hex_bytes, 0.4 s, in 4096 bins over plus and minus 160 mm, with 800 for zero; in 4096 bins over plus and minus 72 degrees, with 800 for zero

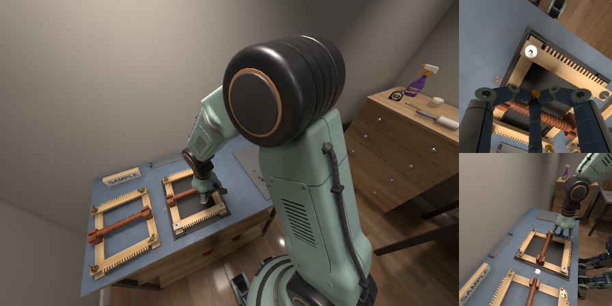R -91 616 324, 1 100 0, -91 1 -42, 8, tips 0 -15 133, 9 6 133, -9 5 132. Base. Camera 710, 0 74 67, 100 0 0

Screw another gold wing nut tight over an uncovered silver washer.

8A2A6C7FD7FF7F9394FFF800800800800800800800800800800800800
